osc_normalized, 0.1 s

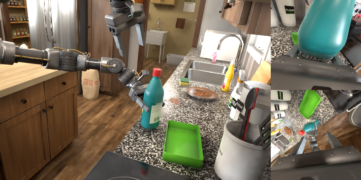R 584 -62 382, 37 14 -92, -89 -23 -39, 72. L 747 12 111, 26 -90 -35, -96 -28 0, 87. Camera 308 -666 500, 41 83 -37, 91 -41 8

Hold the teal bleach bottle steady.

[0.000, 0.000, 0.000, 0.000, 0.000, 0.000, -0.31, 0.003, -0.001, 0.021, 0.000, 0.000, 0.000, -0.40]
